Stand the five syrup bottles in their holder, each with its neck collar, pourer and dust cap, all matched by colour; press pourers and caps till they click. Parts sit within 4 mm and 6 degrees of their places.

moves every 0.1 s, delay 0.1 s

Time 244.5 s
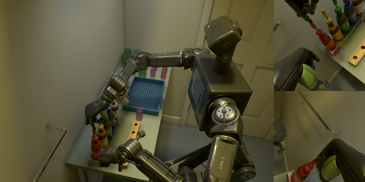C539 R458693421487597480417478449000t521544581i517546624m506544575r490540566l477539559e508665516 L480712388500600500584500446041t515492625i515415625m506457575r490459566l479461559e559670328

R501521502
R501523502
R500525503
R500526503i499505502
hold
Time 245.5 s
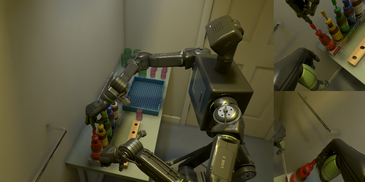C539 R458693421485596478418475449000t521544581i518546624m506544575r490540566l477539559e509666516 L480712388500600500584500446041t515492625i515415625m506457575r490459566l479461559e559670328

R501513502i499507502
R500505502i500503501
R500499502i499506502
R504494503i499505502
R511490505501499500500i500497499
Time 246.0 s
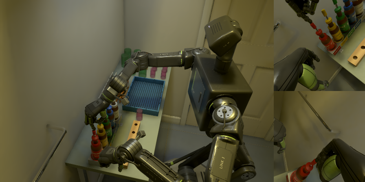C539 R458693421487597480417479449000t521544581i517549624m506544575r490540566l477539559e508665516 L479713388500600500584500446041t515492625i515415625m506457575r490459566l479461559e559670328

R523488510500496501500i500497499
R536489515500493500500i501497499
R544491517500491500500i500499500
R547493518500490500500
R549496518500490499500
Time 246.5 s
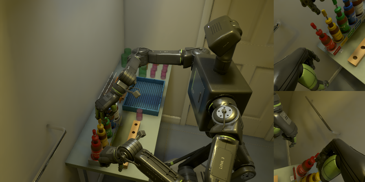C539 R472688427488597480422478441000t521544581i517548624m506544575r490540566l477539559e509663525 L480712388500600500584500446041t515492625i515415625m506457575r490459566l479461559e559670328

R549497518500490499500e507503522
R550497517500489499500e507504521 Le498497501
R550497516501488499500
R548498515501488500500
R545499513500489500500
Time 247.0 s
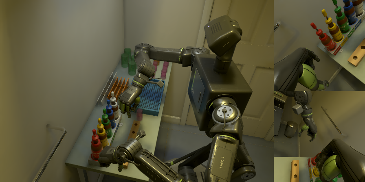C539 R502687437493597478437479425000t521544581i517547624m506544575r490540566l477539559e514664541 L479712388500600500584500446041t515492625i515415625m506457575r490459566l479461559e559669328

R537500510500491499500
R526500507500493499500
R515500504
hold
hold
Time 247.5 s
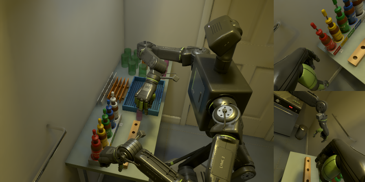C539 R517687440496597477447479418000t521544581i517547624m506544575r490540566l477539559e516664544 L480713388500600500584500446041t515492625i515415625m506457575r490459566l479461559e559669328

Ri500499500
Rt500501502i500503501
Rt499498519i498519504
Rt496479539i497539503l501500500
Rt495455539i498548500
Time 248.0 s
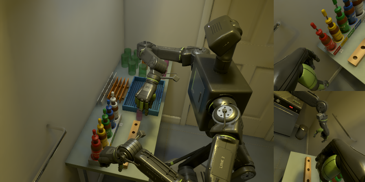C539 R517687440497597478447479418000t521544592i516556627m506544575r490540566l477539559e516664544 L480713388500600500584500446041t515492625i515415625m506457575r490459566l479461559e559669328

Rt495451523i499542496l501500500
Rt497463505l501500500
hold
hold
hold
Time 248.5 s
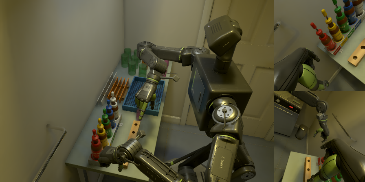C539 R517687440497597478447479418070t515489623i515604624m506544575r490540566l479539560e516664544 L480713388500600500584500446041t515492625i515415625m506457575r490459566l479461559e559669328

Rt500504501i500498501
Rt500507502i500496501m500500499
Rt500504501i500499501
Rt500505501i500497501
Rt500500499i500499500
hold
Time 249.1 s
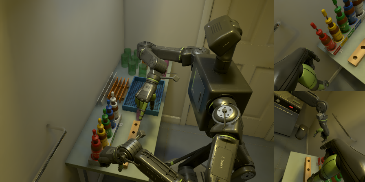C539 R517687440497597478447479418061t515495625i515600626m506544574r490540566l479539560e516664544 L480713388500600500584500446041t515492625i515415625m506457575r490459566l479461559e559669328

hold
Rt500499500
hold
hold
hold
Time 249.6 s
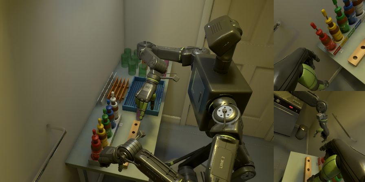C539 R517687440497597478447479418061t515494624i515596627m506544574r490540566l479539560e516664544 L480713388500600500584500446041t515492625i515415625m506457575r490459566l479461559e559669328

hold
hold
hold
hold
hold
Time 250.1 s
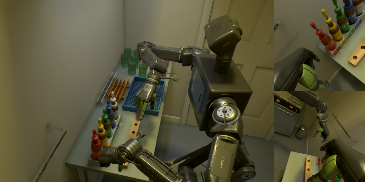C539 R517687440497597478447479418061t515494624i515596627m506544574r490540566l479539560e516664544 L480713388500600500584500446041t515492625i515415625m506457575r490459566l479461559e559669328

done
